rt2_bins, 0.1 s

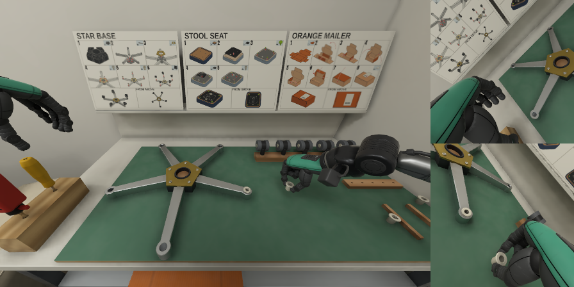R 498 -229 84, 5 1 -100, 87 50 6, 5, tips 15 32 124, 16 58 125, 6 45 63, -10 43 56, -22 42 51. L 461 364 283, -1 0 -100, -98 20 1, 62, tips 15 -8 124, 21 -85 126, 4 -85 125, -12 -86 122, -27 -88 109. Base. Head 0 20. Camera 193 0 433, 84 0 -54, 0 -100 0

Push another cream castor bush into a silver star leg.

0 129 146 128 128 128 135 255 128 128 128 128 128 128 128 128 128 128 128 128 128 128 128 128 128 128 128 128 128 91 128 128 128 128 128 128 128 128 128 128 128 128 128 128 128 128 128 128 128 128
